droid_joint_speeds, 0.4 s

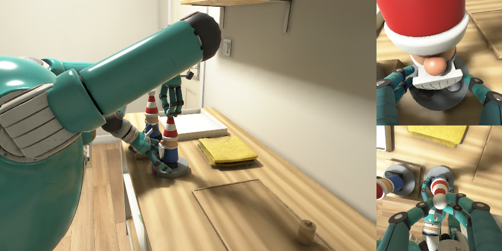R joints 131 36 -87 88 -64 84 -14, 442 44 218, -1 0 -100, 3 -100 0, 16, tips 0 -17 145, 12 19 146, -12 14 145. L joints 96 46 -98 138 -159 88 12, 427 44 39, 71 -18 -68, -33 -94 -10, 92, tips 0 56 146, 12 -54 147, -12 -54 147. Torso joints 437. Base. Camera 43 -727 499, 49 80 -35, 86 -51 3

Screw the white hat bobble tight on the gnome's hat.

[0.19, 0.00, -0.30, 0.00, 0.20, -0.20, 1.87, 0.99, 0.000, 0.000, 0.000, 0.000, 0.000, 0.000, 0.000, 0.000, 0.000, 0.00, -0.01, -0.02, -0.01, 0.00, -0.01, 0.02, 0.38, 0.000, 0.000, 0.000, 0.000, 0.000, 0.000, 0.000, 0.000, 0.000, 0.003, 0.000, 0.000, 0.000]
